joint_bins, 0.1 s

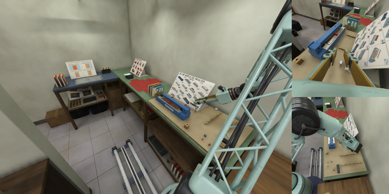R joints 79 37 109 61 64 40, 426 -624 143, 75 27 -61, 32 -95 -3, 33. Torso joints 46. Base. Camera 55 162 648, 72 -45 -53, -53 -85 0

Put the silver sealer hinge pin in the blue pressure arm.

131 133 126 130 133 121 47 128 128 128 128
